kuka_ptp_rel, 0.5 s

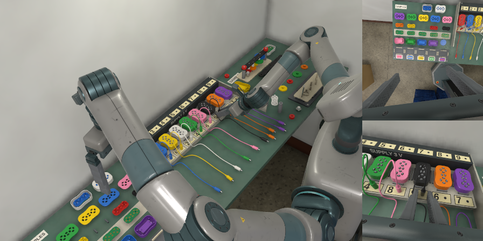R joints 95 65 -121 134 -155 71 -80, 587 -365 44, 68 -14 -72, -20 -98 0, 24. L joints 154 42 -127 79 -49 110 -151, 523 378 522, 0 0 -100, 0 -100 0, 128. Torso joints 620. Base. Camera 68 801 1264, 38 -60 -70, -88 -48 -7

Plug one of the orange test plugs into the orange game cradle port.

R: PTP_REL {A1 12.03, A2 0.98, A3 1.00, A4 -1.76, A5 34.93, A6 0.46, A7 -14.56}
